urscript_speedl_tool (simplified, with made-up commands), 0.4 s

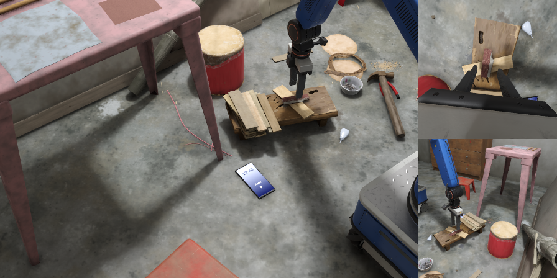R 302 1406 1468, 1 100 -1, 22 -1 -97, 60. Camera 1556, -1 75 66, 100 1 0

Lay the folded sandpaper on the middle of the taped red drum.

speedl(in_tool([0.008, -0.013, 0.071, 0.01, -0.02, 0.02]), a=5)
rq_move(142)
